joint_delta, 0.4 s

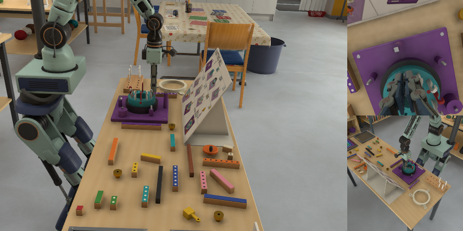R joints -4 21 -6 122 4 37 -5, 430 -11 115, 0 0 -100, 0 -100 0, 4. Torso joints 357. Base. Camera 488 -1375 686, 2 89 -46, 100 0 4

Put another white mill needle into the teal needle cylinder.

R500500500500500500500515 B500500500
